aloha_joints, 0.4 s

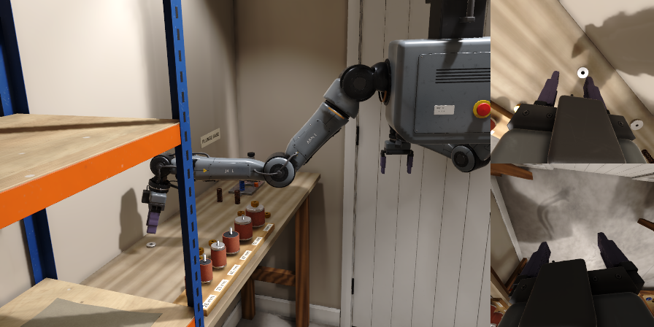R joints 30 -12 -31 74 22 -106 12, 535 8 105, 0 0 -100, 0 -100 0, 94. L joints -5 36 90 61 0 -83 20, 1 887 86, -9 25 -96, 95 33 0, 50. Torso joints 539. Base. Camera -1302 432 668, 96 11 -27, 10 -99 -4
[-0.092, 0.636, 1.566, 1.073, 0.002, -1.455, 0.345, 0.53, 0.517, -0.205, -0.540, 1.288, 0.377, -1.851, 0.202, 1.00, 0.539, 0.000, 0.000, 0.000]

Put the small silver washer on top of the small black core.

[-0.053, 0.683, 1.548, 0.991, -0.065, -1.386, 0.276, 0.53, 0.517, -0.205, -0.539, 1.288, 0.377, -1.851, 0.202, 1.00, 0.539, 0.000, 0.000, 0.000]
